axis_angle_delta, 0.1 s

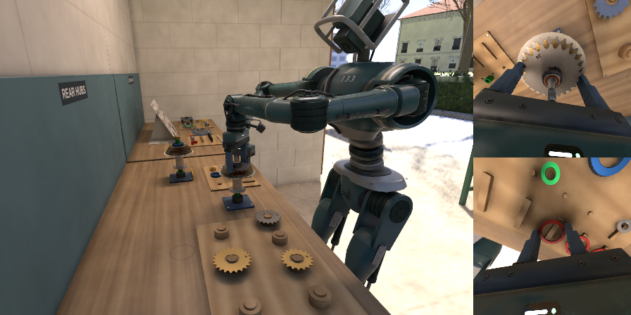R 383 -292 18, 1 0 -100, 70 -71 1, 44. L 472 -19 142, 0 1 -100, 65 76 1, 96. Base. Camera 682 866 453, -22 -93 -30, -97 24 -2

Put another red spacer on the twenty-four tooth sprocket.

right position: 0.0 0.0 0.0; gripper: 3.4
left position: 0.0 0.0 -0.5; rotation: 0.95 0.04 -0.32 0.1; gripper: 8.6
base: 0.0 0.0 0.0
